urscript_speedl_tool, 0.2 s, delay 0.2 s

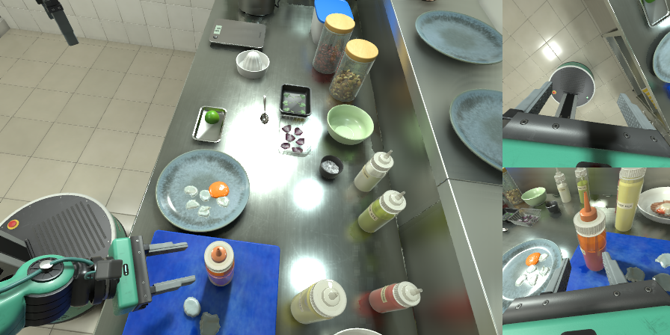R -90 536 122, 83 48 29, 34 0 -94, 53. L -394 367 586, 0 100 0, 62 0 -78, 110. Camera 672, 6 84 53, 100 -7 0

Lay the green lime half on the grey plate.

speedl(in_tool([0.006, -0.208, 0.069, -0.35, -0.37, 0.39]), a=5) # right
rq_move(132) # right
speedl(in_tool([0.002, 0.003, 0.001, 0.00, 0.00, 0.00]), a=5) # left
rq_move(0) # left
